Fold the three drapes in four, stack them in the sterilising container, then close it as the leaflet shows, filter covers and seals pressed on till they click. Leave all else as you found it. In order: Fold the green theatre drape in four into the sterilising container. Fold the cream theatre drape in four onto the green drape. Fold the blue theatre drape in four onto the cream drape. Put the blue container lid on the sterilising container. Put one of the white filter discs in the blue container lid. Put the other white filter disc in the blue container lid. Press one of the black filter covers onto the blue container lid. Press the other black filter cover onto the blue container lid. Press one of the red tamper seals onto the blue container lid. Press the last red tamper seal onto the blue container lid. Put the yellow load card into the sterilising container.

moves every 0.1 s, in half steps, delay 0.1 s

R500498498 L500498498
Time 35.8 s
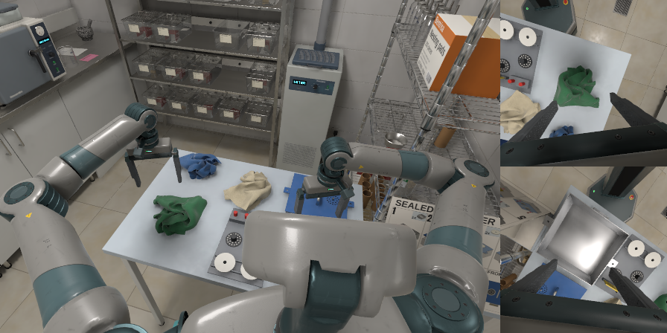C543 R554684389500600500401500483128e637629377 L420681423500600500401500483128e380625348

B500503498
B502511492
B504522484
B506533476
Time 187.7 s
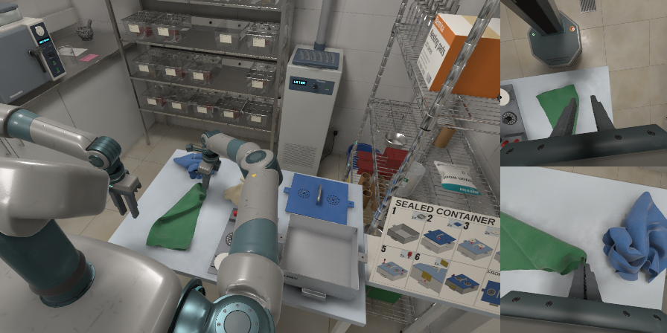C543 R451726461480598505525500597002e507633388 L399693397500600500403500525035e319600400

hold
R502498500500500502537
R502496502502500502500
R502494502 L502498498
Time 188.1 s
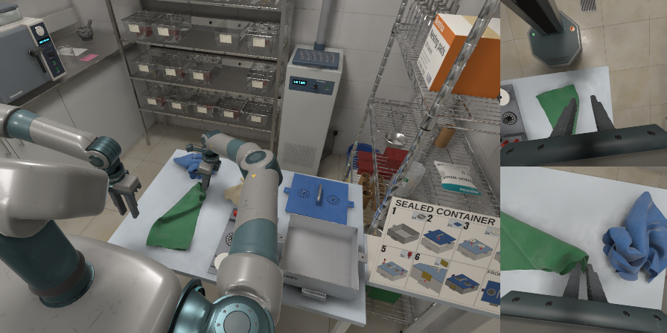C543 R452726462480598505525500597029e507634388 L399693397500600500403500525035e319600400

hold
hold
hold
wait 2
R500482498 L522510494500498500495
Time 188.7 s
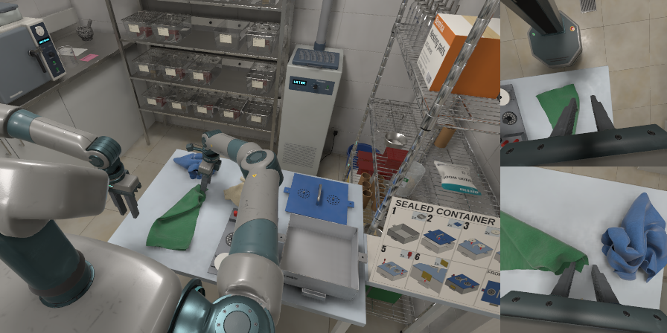C543 R452726462480598506525500597039e507633388 L399693397500600500403500525035e319600400

R500466498 L539524490500496500500e545504532
R500452500 L555534487500494500500
R502448500498502500500 L561538486500494500500
R502448498e496472500 L563538486500494498500
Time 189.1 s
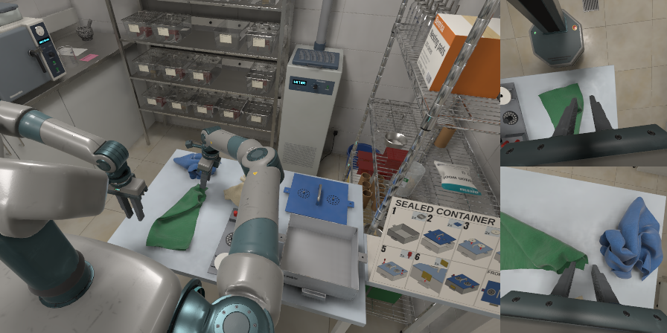C543 R451722462480598506525499597039e508631388 L404696397500600500403500524030e325600404

R500450496500498500500e496470502 L561538486500494498500
R500462496504484500500 L553532487
R499476494506470499500 L543524488500496500500
R501486494508458499500 L537518490500496500500
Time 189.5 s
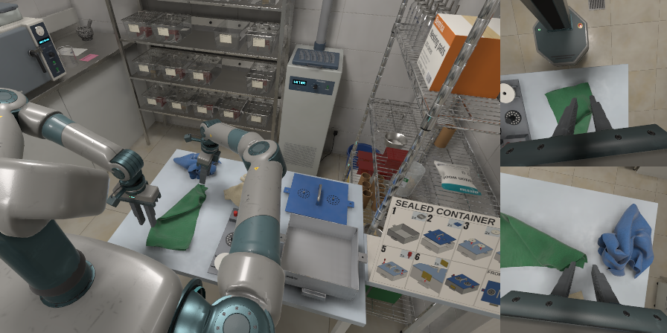C543 R451714463480598505521499598039e509626389 L414703395500600500402500520030e336603411

R501492492510454499500 L533516491
R501494492510452497500 L531516491500496500500
R501496492510452497500 L531516491
R499494492510450497500 L531514489502496500500
